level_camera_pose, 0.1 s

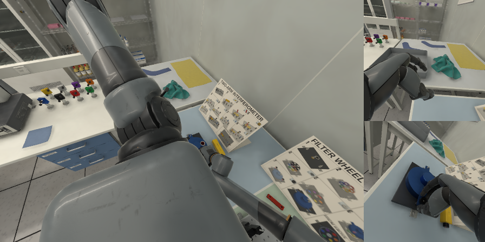R 129 703 261, 0 100 0, -23 0 97, 25, tips 17 25 123, 25 68 125, 6 66 124, -13 40 63. L -112 535 584, 46 76 45, 69 1 -72, 37, tips 17 -9 124, 27 -83 125, 6 -44 75, -13 -40 66. Base. Head 66 53. Camera 760, 0 79 61, 100 0 0
R532676315500600500477500597025t500500500i500500500m500500500r500500500 L472634396546576545569501428037t500500500i500500500m500500500r500500500 B500500500 E500500

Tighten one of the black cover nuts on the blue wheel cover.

R532676315499600500446500584025m500501501r500500503 L472634396546576545569501428038i500499500r500499499
